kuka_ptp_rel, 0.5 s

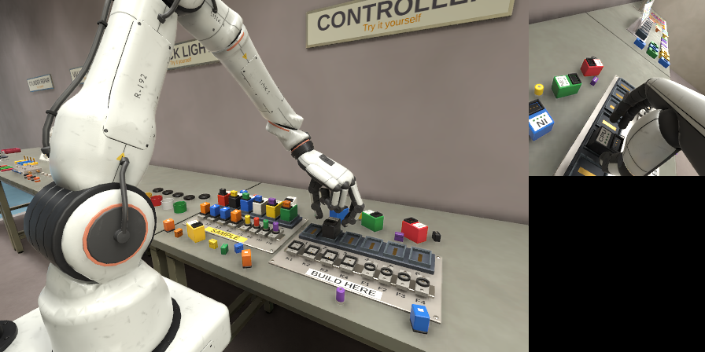R joints 3 20 111 -64 65 100, 584 -158 834, 4 1 -100, -2 -100 -1, 56, tips 21 27 176, 33 105 178, 9 104 177, -14 57 86, -31 58 78. Torso joints 421. Base. Camera -85 -353 1150, 82 51 -28, 52 -85 -4

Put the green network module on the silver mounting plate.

PTP_REL {A1 4.30, A2 -0.05, A3 -3.29, A4 1.58, A5 -11.74, A6 -14.76}
GRIP(54.9)
SET_middle({middle_x 0.0, middle_y -1.3, middle_z 0.3})
SET_ring({ring_x 0.5, ring_y -0.7, ring_z 3.4})
SET_little({little_x 0.5, little_y -1.2, little_z 4.6})
